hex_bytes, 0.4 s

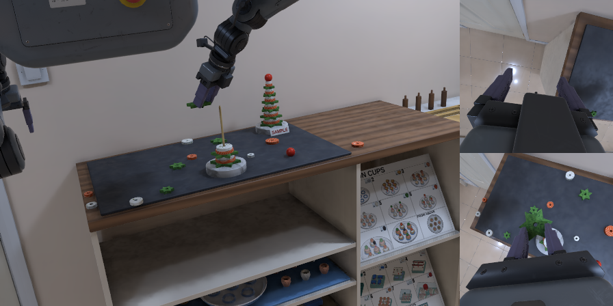R -101 284 1251, -45 82 35, 60 0 80, 35. L -631 303 1187, -11 96 28, 93 0 37, 94. Base. Camera 513, -3 34 94, 100 10 0

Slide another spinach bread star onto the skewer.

63C95F6827E17F982DAAB800800800800800800000800800800
